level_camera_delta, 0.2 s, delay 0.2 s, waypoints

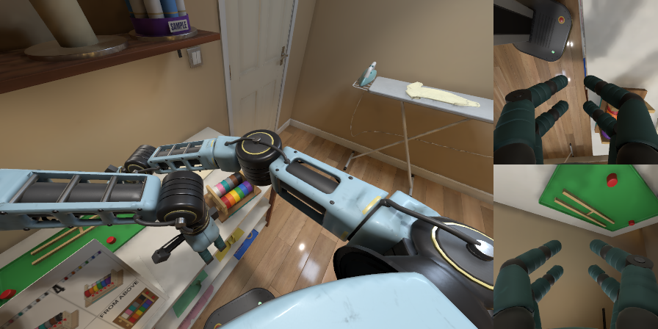R -434 450 300, -77 64 3, -4 0 -100, 33, tips 18 -24 131, 19 24 131, -19 24 131, -19 -24 131. L -103 449 137, 0 100 0, -70 0 71, 18, tips 19 17 130, 19 -17 131, -19 -17 131, -19 18 131. Base. Camera 1450, 0 74 68, 100 0 0

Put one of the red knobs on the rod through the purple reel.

R497501500500501499499t500499500i500500500m500500500r500500500 L498500500500500500499t500499500i500500500m500500500r500500500 B510502600
